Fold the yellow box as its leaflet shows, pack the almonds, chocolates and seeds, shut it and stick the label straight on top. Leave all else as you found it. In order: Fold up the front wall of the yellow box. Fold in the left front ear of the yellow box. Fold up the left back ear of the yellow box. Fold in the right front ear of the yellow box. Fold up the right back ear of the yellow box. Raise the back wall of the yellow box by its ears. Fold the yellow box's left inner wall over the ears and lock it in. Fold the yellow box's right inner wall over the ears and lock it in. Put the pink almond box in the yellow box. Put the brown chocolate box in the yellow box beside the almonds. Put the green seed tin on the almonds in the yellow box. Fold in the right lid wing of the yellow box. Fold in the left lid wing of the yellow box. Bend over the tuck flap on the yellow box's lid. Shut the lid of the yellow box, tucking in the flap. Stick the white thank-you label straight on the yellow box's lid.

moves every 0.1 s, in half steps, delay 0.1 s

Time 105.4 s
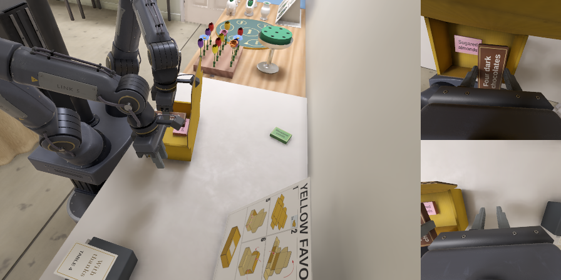C547 R472640354520598497487500401025e385559353 L471644400499600501493501400058e444560469

L500528500
hold
hold
hold
hold
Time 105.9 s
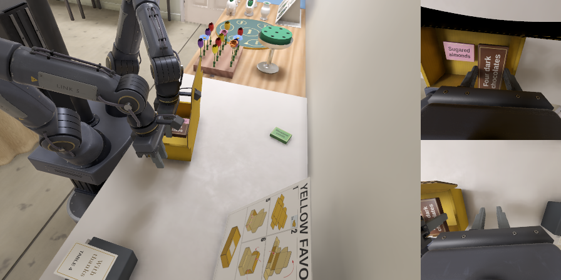C547 R471640354520598497487500401025e385559353 L472651398500600500490500401058e446562465

hold
L499498502
L501498503
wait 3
L497518501
L499538502
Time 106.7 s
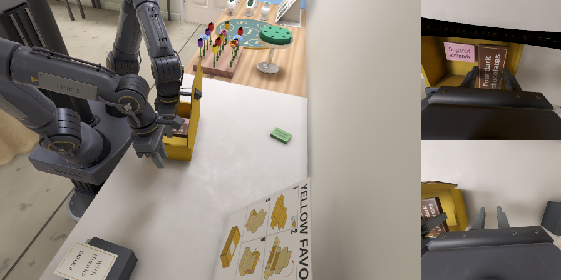C547 R471640354520598497487500401025e385559353 L472652398500600500490500401058e446562465

L499556502
L499562502
L499560502
L499550502498500499500
L499536502
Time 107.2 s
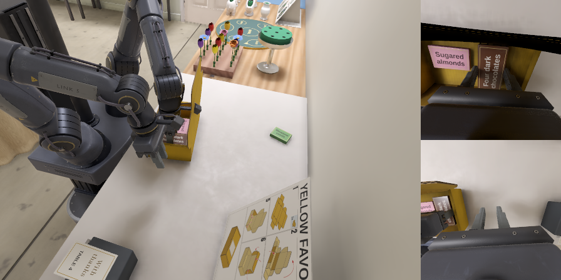C547 R471640354520598497487500401025e385559353 L473667398500600500490500401058e449565460

L499524502
L499512502
hold
hold
L497500501500500500509
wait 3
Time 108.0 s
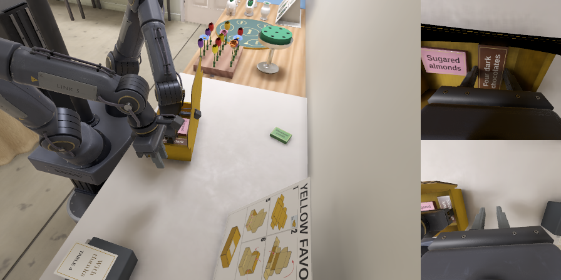C547 R471640354520598497487500401025e385559353 L473671398500600500490500401058e451566458

hold
hold
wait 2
L499486502
L499466502
L499442502
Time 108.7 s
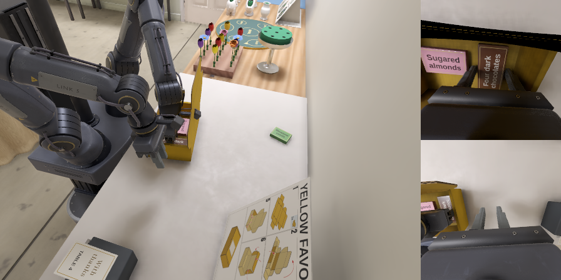C547 R471640354520598497487500401025e385559353 L473671398500600500490500401067e451566458

L499422502
L499412504
L499412508500502500500
L500414528498506495500
L503424563496512488500
